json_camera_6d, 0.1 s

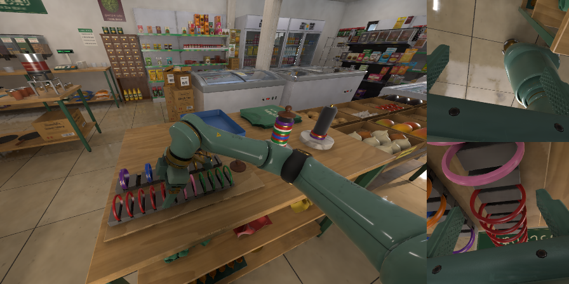R -146 141 428, -44 77 46, 36 62 -70, 87. L -457 123 160, 0 83 55, 94 -19 28, 110. Base. Head -20 34. Camera 421, 0 -83 -56
{"right": {"position": [-0.146, 0.141, 0.428], "rotation": [0.826, 0.140, 0.546, 0.358, 0.618, -0.700], "gripper": 0.087}, "left": {"position": [-0.457, 0.123, 0.160], "rotation": [-0.337, -0.518, 0.786, 0.941, -0.190, 0.279], "gripper": 0.110}, "base": [0.000, 0.000, 0.000], "head": [-0.343, 0.591]}

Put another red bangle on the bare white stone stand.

{"right": {"position": [-0.146, 0.154, 0.438], "rotation": [0.826, 0.140, 0.545, 0.357, 0.619, -0.699], "gripper": 0.087}, "left": {"position": [-0.456, 0.123, 0.160], "rotation": [-0.337, -0.519, 0.786, 0.941, -0.190, 0.279], "gripper": 0.110}, "base": [0.000, 0.000, 0.000], "head": [-0.343, 0.591]}
